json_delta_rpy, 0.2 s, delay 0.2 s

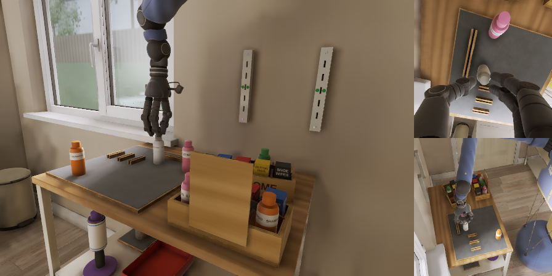R 774 6 132, -3 -1 -100, -98 -19 3, 28, tips 0 -26 177, 15 24 178, -15 24 178. Base. Camera 178 -525 300, 85 48 -24, 50 -87 4

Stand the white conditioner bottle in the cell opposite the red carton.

{"arm": {"position": {"x": 0.1, "y": -0.3, "z": -3.9}, "grip": 0.20}}
